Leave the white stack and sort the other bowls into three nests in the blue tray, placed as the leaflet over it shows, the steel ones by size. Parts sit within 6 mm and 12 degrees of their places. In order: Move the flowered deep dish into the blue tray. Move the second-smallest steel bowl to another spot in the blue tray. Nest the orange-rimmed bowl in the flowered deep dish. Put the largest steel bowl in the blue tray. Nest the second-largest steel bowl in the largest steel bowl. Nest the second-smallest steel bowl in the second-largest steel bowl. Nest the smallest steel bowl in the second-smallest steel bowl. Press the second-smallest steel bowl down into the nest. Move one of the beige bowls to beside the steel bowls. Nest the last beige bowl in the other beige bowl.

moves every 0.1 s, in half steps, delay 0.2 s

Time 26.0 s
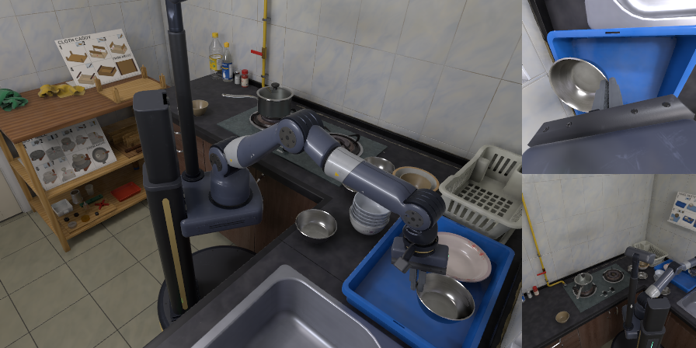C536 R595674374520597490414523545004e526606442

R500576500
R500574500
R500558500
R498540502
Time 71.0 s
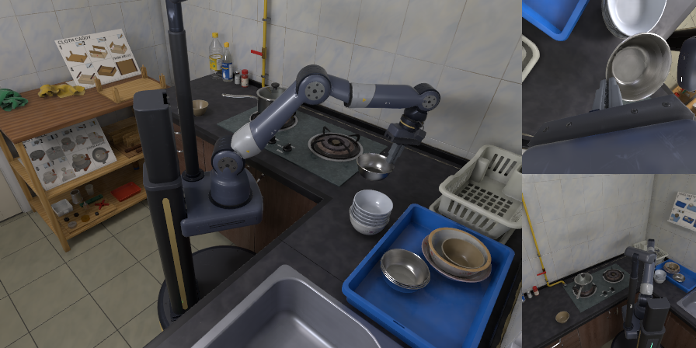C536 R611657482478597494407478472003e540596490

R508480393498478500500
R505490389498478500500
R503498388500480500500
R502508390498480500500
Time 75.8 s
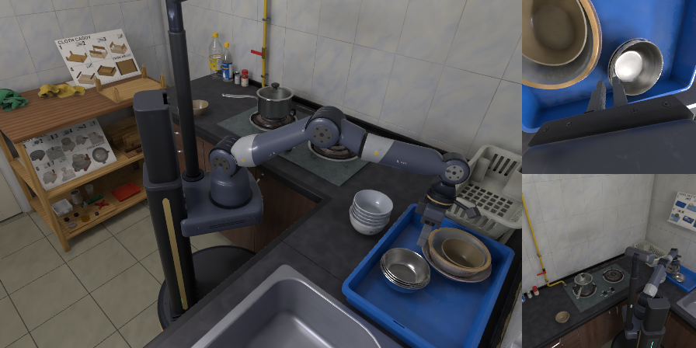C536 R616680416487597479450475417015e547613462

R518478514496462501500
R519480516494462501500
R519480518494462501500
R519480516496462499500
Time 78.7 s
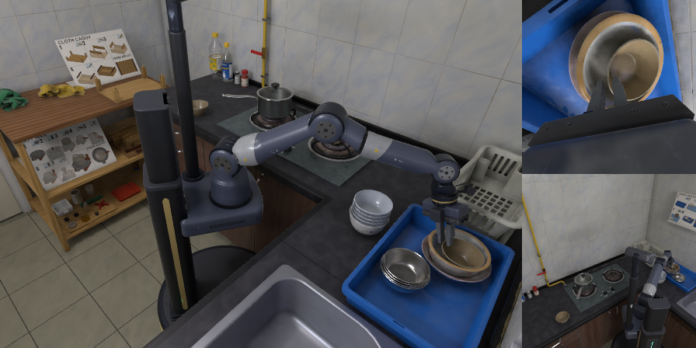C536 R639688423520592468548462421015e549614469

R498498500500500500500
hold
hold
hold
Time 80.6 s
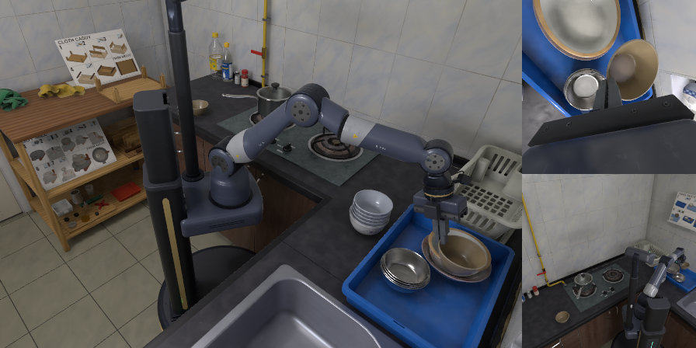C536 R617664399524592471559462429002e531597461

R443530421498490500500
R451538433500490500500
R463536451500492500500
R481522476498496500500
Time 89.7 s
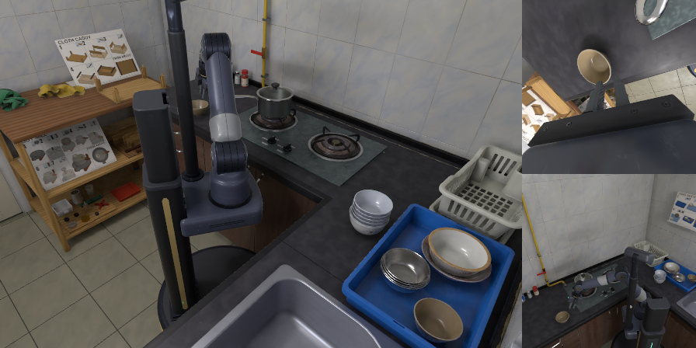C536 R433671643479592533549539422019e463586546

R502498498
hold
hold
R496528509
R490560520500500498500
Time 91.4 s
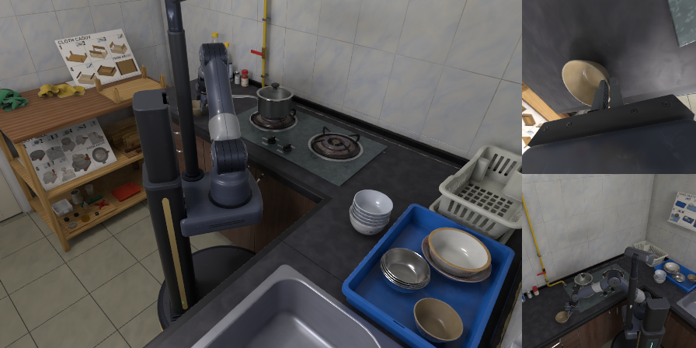C536 R429694651480592533549538422003e459598559

hold
R503474486500504500500
R505452466500506500500
R512460433500514500500
R520486404500520500500
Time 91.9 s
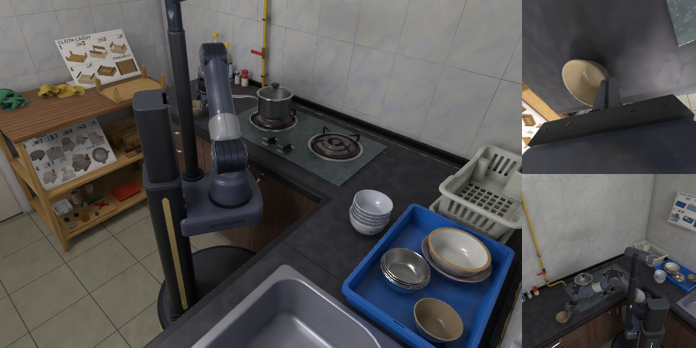C536 R429692650480593532548538421003e459597558

R529494392500524500500
R537492391500526500500
R546488395500526500500
R554484397500524500500
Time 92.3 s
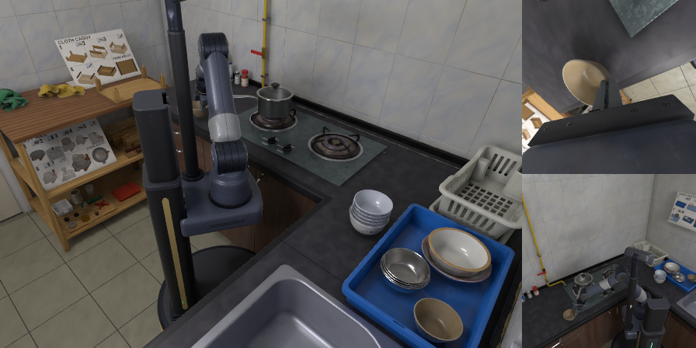C536 R433687631485592535537538415003e461584543

R561478402500526500500
R566474410500526500500
R569472414498526500500
R574470417498526500500
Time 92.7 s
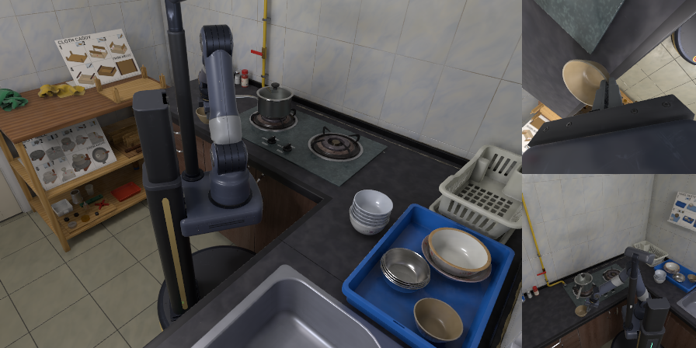C536 R444684609492592538520539410003e467575525

R580466419500528500500
R583464423500528500500
R585464428500528500500
R588462430500528500500
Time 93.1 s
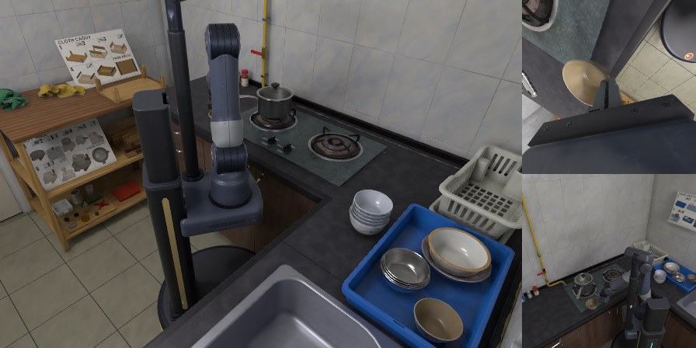C536 R462676589500592539499539408003e475569499

R590462433498528498500
R593462434498528498500
R593462438500528498500
R593462436500528500500
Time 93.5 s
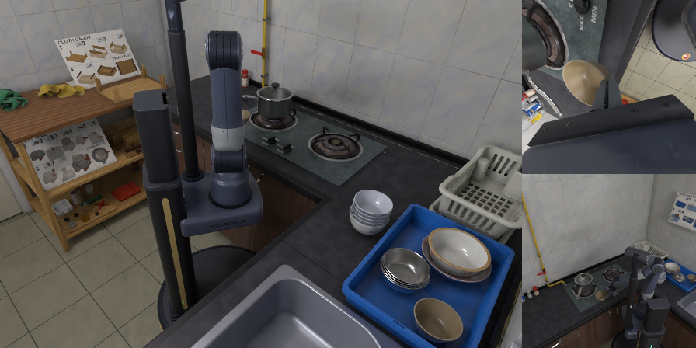C536 R478670576507592537482538409003e475570482

R593462438500528498500
R595462438498528498500
R595462438498528498500
R595462436500528498500
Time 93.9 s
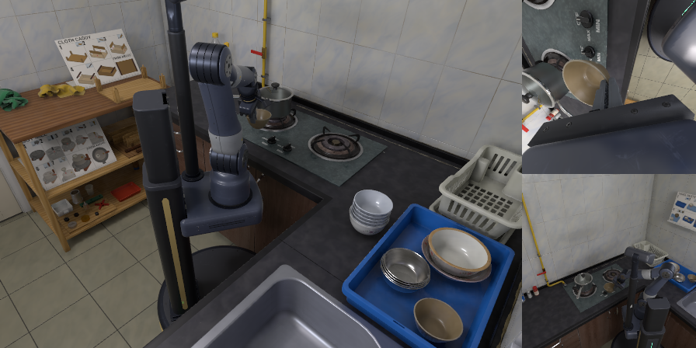C536 R498662562514592536464538415003e467574467

R593464436500528498500
R593466434498528500500
R594466432498528500500
R592468429500530498500
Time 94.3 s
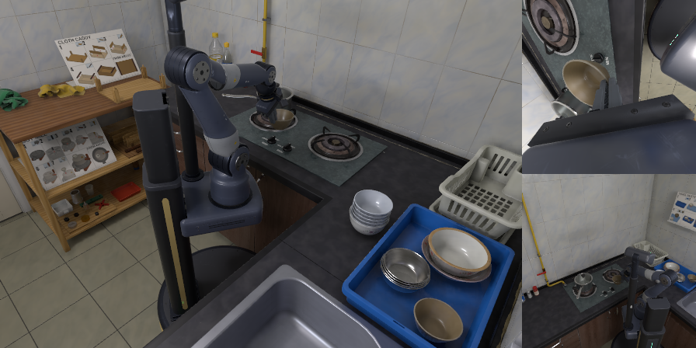C536 R520654546522592531445538426003e450576471

R589470425500530498500
R586472420498528498500
R583474417498528498500
R580476412498528500500
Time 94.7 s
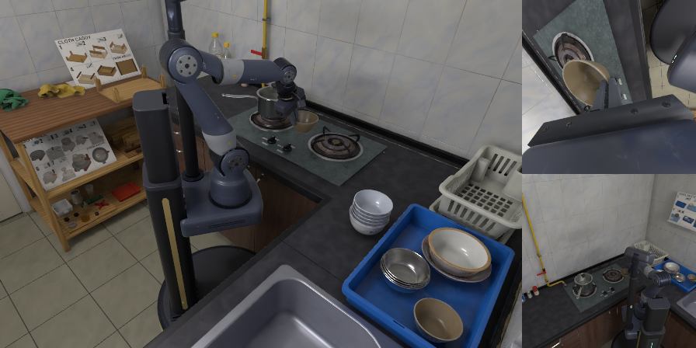C536 R537649533528592526432538438003e447575480

R574478407500528500500
R569480402500528498500
R562484397498528498500
R557488395498528500500
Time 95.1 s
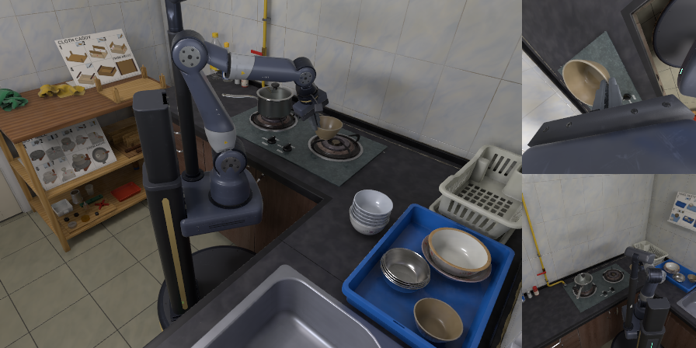C536 R553644514532593520420538453003e452572491

R549490390498528500500
R544494387498530500500
R536498387498528498500
R530502384500528498500
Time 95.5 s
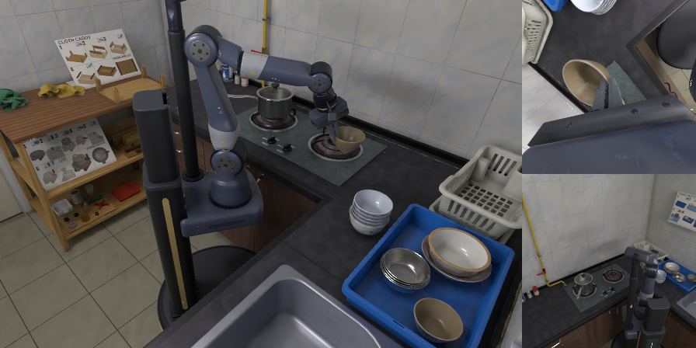C536 R565642492536593512412538471003e462570497

R525504381500528500500
R521508382498528500500
R519512381498528500500
R514514382498528500500
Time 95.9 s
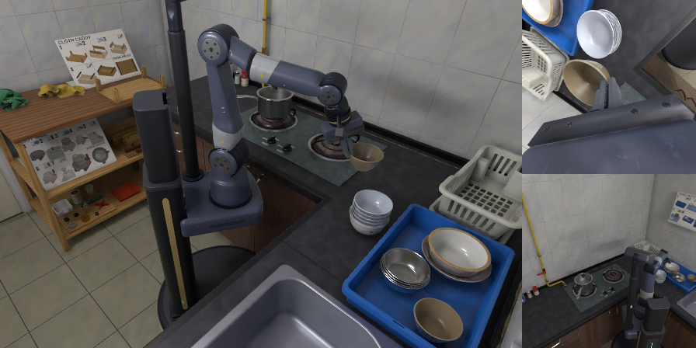C536 R571643467537593505408538490003e472569496

R514518382498528500500
R514520382498528498500
R516524383498528498500
R518526383498528500500
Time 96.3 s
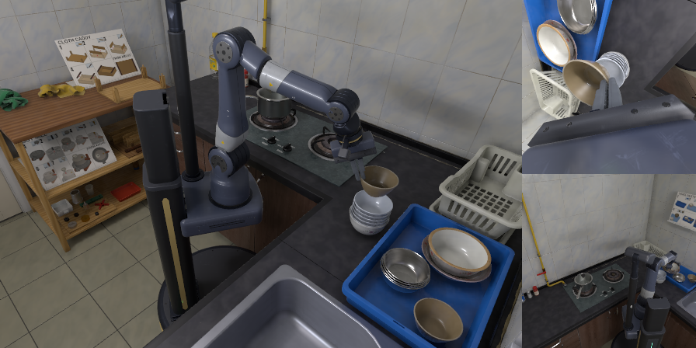C536 R574647439537593495408538512003e486570487

R522530386500528500500
R527532389500528498500
R531534390498528500500
R535536393498528500500
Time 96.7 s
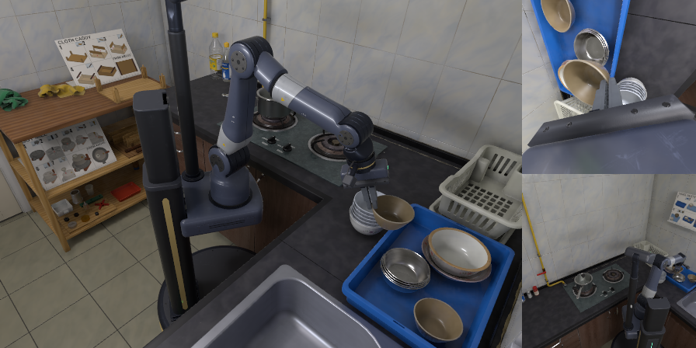C536 R577652418536593489412537529003e495573478

R542540396498528498500
R547542400498526498500
R554544407498526500500
R559544412498526500500
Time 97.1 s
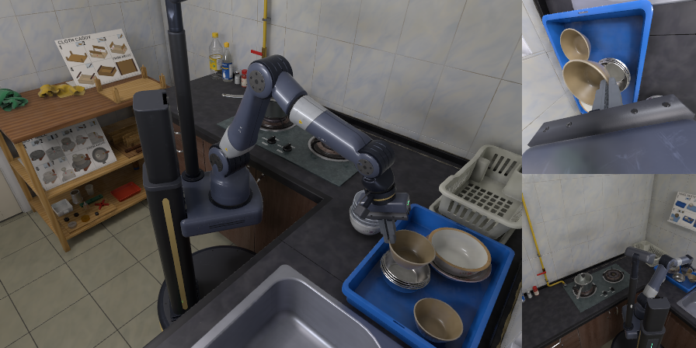C536 R584661395533593481420538547003e508581463

R556540426498522500500
R547532442498516498500
R527516467498510498500
hold
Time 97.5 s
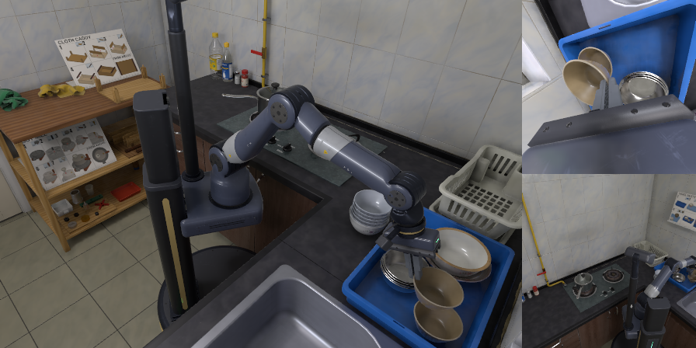C536 R596670377528593475430537561003e521595450

hold
hold
R500498502
hold
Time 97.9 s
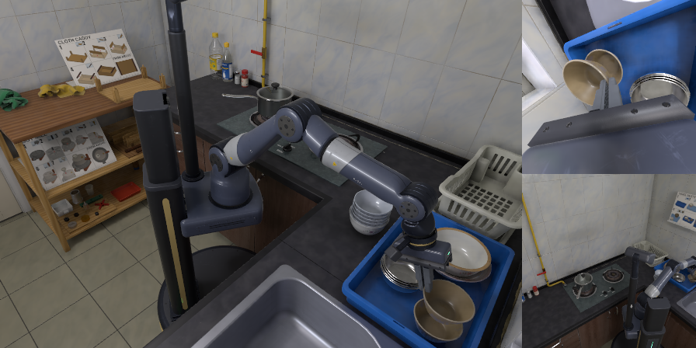C536 R600673373527593474433538563003e524600447

hold
R497498504
hold
R498496502
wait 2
R500524502497500495500
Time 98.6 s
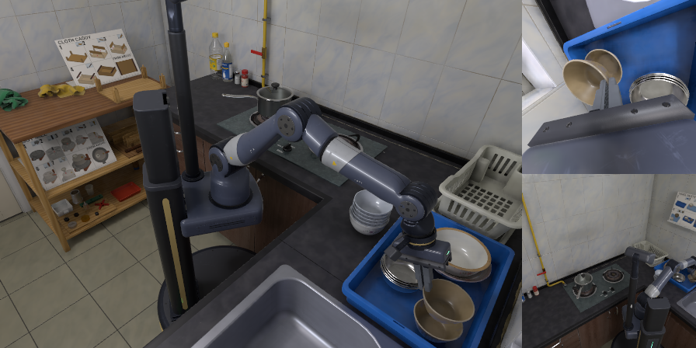C536 R599673373527593474433538563003e524600447

R501550504495500493500
R501560504
R502558502
R500548500
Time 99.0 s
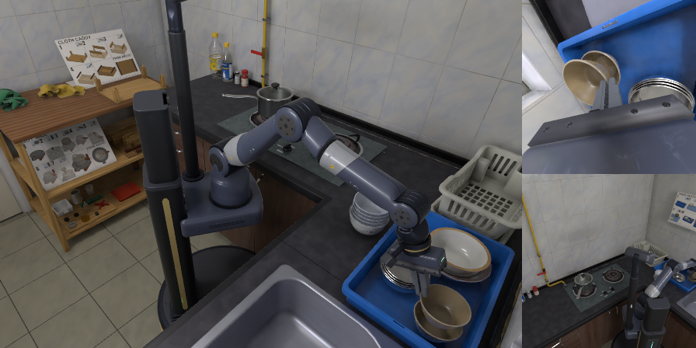C536 R600680373530591472434541563003e524600447

R500534502
R498514502
hold
hold
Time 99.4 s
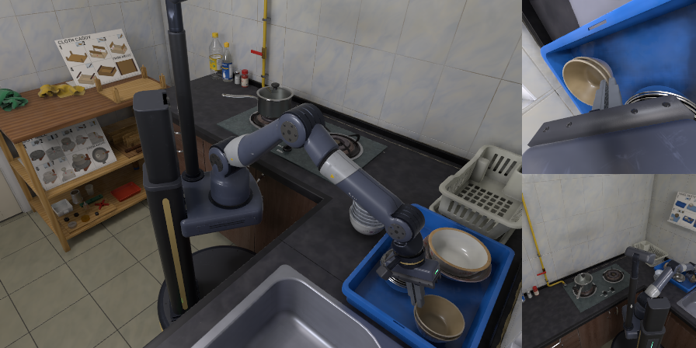C536 R600690373530591472434541563003e526603445

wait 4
R498496502
hold
hold
hold
R500498502500500498512
hold
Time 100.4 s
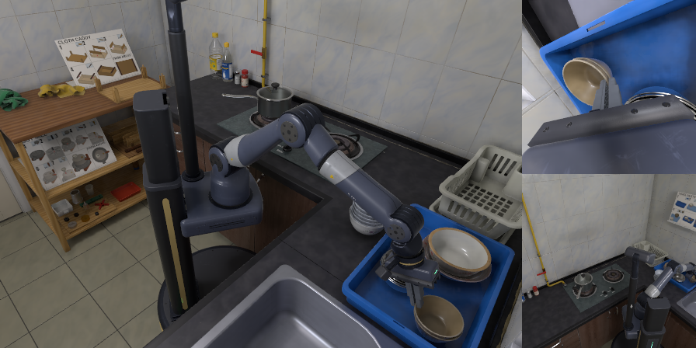C536 R600690373530591472434541563003e526603445

hold
hold
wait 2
R490474508500500500540
R480448518500500500540
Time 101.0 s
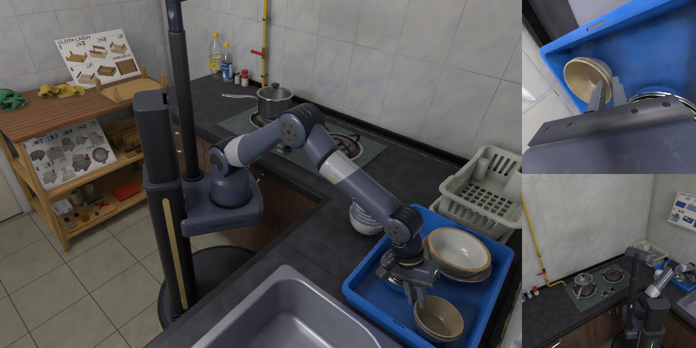C536 R600690373531591472434541563015e526603445

R469426530498500500540
R461422539500500500540
R454420544500500500540
R452424545500500502538
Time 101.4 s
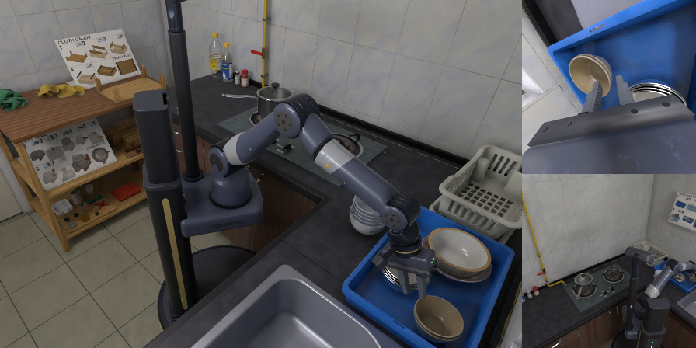C536 R596681377531591472434542563033e522596449

R449424549
R451430551
R453444547
R462460537
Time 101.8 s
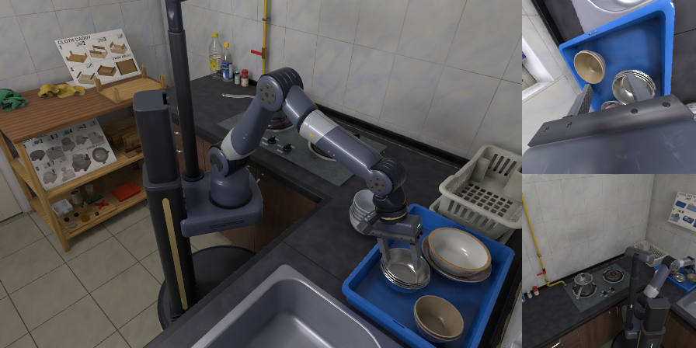C536 R586664386531591472434542562069e511584460

R477478522502500500500
hold
hold
hold
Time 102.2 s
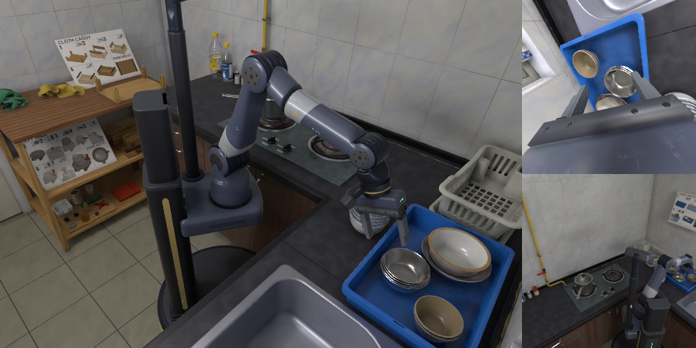C536 R578654394531591472434542563080e502577468

hold
hold
hold
R500500500
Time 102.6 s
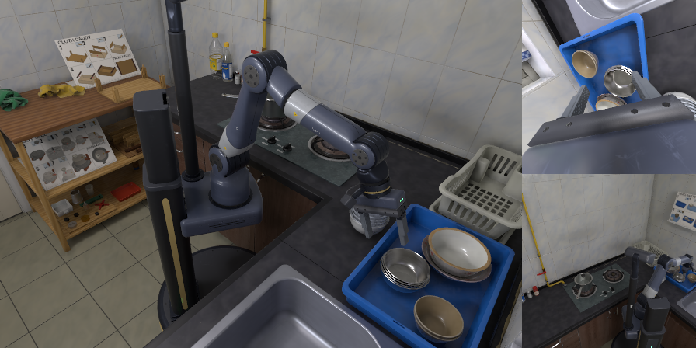C536 R578655394530591472434541563080e502577468

hold
hold
hold
hold
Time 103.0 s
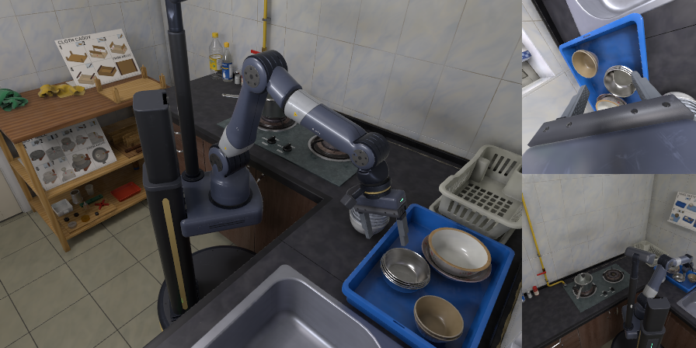C536 R578655394530591472434541563080e503577468

hold
hold
hold
hold
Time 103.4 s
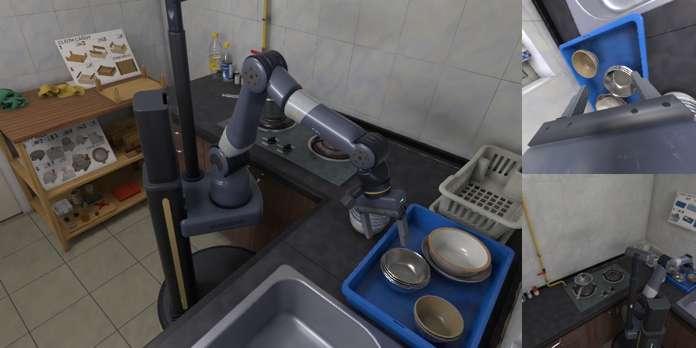C536 R578655394530591472434541563080e503577468

done
